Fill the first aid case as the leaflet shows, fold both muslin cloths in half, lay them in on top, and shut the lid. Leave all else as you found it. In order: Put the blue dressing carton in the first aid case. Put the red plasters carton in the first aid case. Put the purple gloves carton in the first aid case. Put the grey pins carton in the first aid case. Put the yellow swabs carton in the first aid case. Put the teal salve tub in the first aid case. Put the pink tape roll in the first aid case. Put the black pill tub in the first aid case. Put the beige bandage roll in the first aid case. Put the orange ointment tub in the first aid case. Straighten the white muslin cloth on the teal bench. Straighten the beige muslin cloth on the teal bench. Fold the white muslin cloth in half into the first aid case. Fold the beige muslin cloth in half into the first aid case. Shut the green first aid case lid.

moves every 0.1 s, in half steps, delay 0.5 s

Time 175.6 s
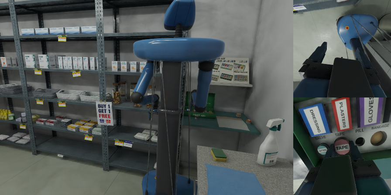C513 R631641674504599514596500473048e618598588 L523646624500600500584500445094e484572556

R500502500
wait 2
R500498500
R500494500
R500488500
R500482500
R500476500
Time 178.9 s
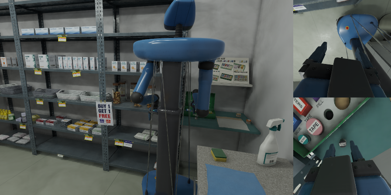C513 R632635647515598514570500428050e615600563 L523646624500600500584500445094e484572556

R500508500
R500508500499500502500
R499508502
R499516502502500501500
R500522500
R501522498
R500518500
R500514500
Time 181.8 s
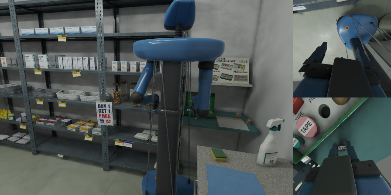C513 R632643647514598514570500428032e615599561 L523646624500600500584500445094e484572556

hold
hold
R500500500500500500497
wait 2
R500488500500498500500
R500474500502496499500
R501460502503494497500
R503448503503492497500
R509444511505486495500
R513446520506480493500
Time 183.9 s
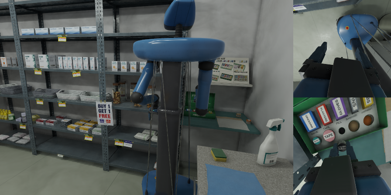C513 R639623660513596526590500455027e616600573 L523646624500600500584500445094e484572556

R501522502496498501500
R500516500496500501500
R499514502496500501500
R499516502496500501500
R500516500
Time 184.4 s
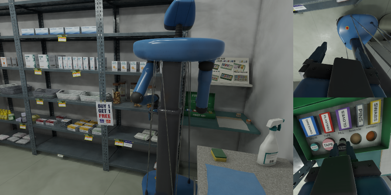C513 R645629669507597524596500472027e619599583 L523646624500600500584500445094e484572556

R500512500
R501506498
R501502498
hold
hold
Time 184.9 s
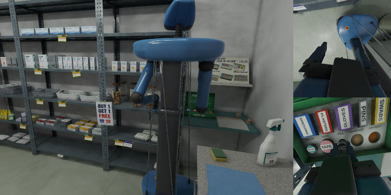C513 R645634670506598520596500473027e620599585 L523646624500600500584500445094e484572556

hold
R500502500
R500504500
R500506500
R500508500
R500510500
R500510500
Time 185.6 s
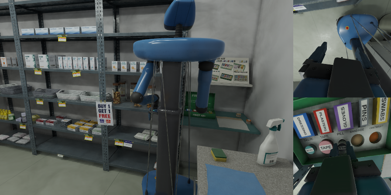C513 R645636670506598520596500473027e620599584 L523646624500600500584500445094e484572556

R500510500
R500510500
R500510500
R500510500
R500510500
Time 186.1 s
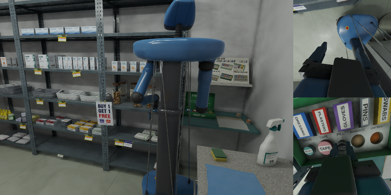C513 R645638670506598520596500473027e620599584 L523646624500600500584500445094e484572556

R500506500
R500502500
hold
hold
R500500500500500500506
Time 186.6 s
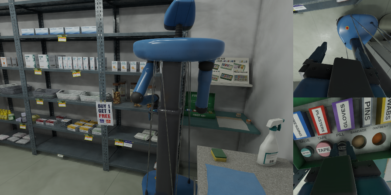C513 R645640670506598520596500473027e619599583 L523646624500600500584500445094e484572556

R500502500
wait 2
R500500500
R500494500
R500488500
R500482500
R500476500
R500474500
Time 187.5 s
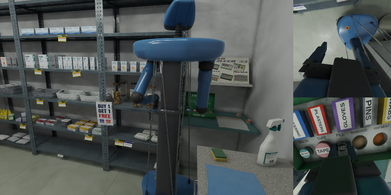C513 R645642670506598520596500473033e619599583 L523646624500600500584500445094e484572556

R499482502
hold
hold
hold
R504488499502500501500
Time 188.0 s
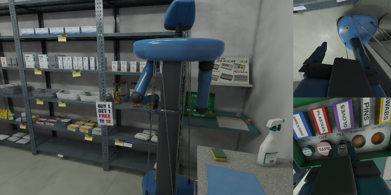C513 R645638670506598520596500473033e620599584 L523646624500600500584500445094e484572556

R509476498504502499500
R519470497505504497500
R532468496507504498508
R552474493507504498500
R567486489505506497516
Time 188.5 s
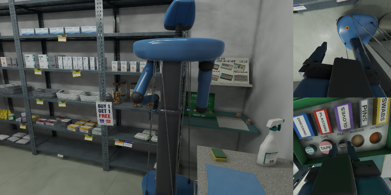C513 R645636670506598520596500473033e620599584 L523646624500600500584500445094e484572556

R575494489505506497500
R578498488504506499507
R578498488504508499500
R578498488505508497507
R578498488505506497500
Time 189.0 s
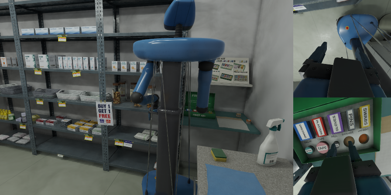C513 R654628669508596525595500469047e621599584 L523646624500600500584500445094e484572556

R578498488503506497505
R579498490503506497500
R579500492502506499500
R577502498502506499500
R578504504503506497500
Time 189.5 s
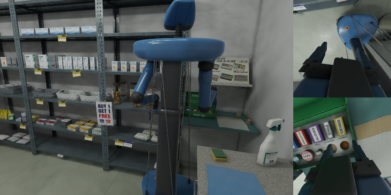C513 R676628665511595529593501463063e626598586 L523646624500600500584500445094e484572556

R579506505503504497500
R578506504502504499500
R578506504502504499500
R578506504502504499500
R579506507502504499500
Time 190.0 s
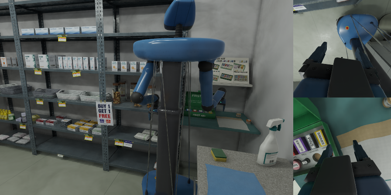C513 R698628664514594531591500458068e635596590 L523646624500600500584500445094e484572556

R579506507502504499500
R577506506503506497500
R577506506
R576508510501504498500
R572512515
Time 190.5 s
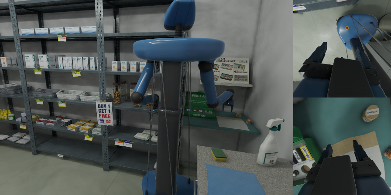C513 R717630665516593533590500455068e647590596 L523646624500600500584500445094e484572556

R566512518501502498500
R557510518501502498500
R542508513500502500500
R529504508
R514502504
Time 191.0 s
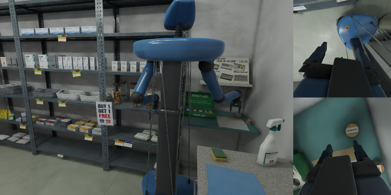C513 R741633668518592534588500452068e662580602 L523646624500600500584500445094e484572556

hold
hold
hold
R501504504
R502506507
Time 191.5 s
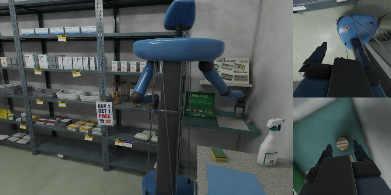C513 R753635671519592533587500451068e676565609 L523646624500600500584500445094e484572556

R502506509501502498500
R500506506
R499514502
R502520501502500501500
R500522500
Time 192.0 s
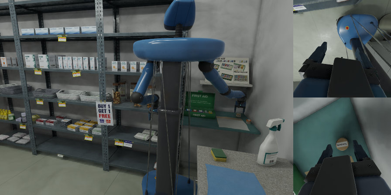C513 R753636671519592533587500451068e677564610 L523646624500600500584500445094e484572556

R500518500
R500514500
R500510500
hold
hold
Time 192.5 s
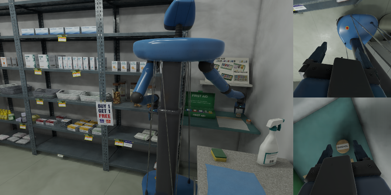C513 R754640673520592534587500450068e678561611 L523646624500600500584500445094e484572556

hold
R500500500500500500497
hold
R500498500
hold
